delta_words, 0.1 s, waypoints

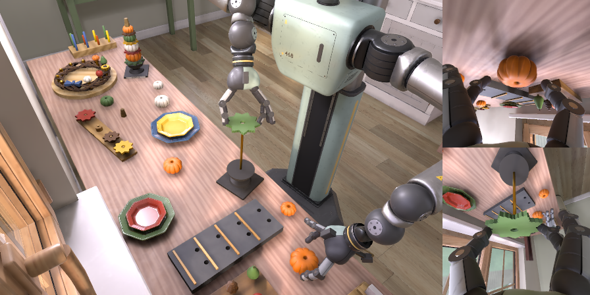R 60 575 735, 2 84 -55, 100 2 6, 80, tips 0 -53 145, 23 78 145, 0 45 147, -23 78 145. L 222 791 427, -51 84 16, -29 1 -96, 89, tips 0 54 145, 23 -99 132, 0 -52 146, -23 -99 132. Base. Camera 839, -1 68 73, 100 1 0

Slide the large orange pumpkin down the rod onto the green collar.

R right 1 down 30 tipaway 0 close 15t500511500i500500500m500485499r500500500 L down 19 away 1 cw 1 tipleft 1 open 1t500500500i500496496m500500500r500496496 B500499500
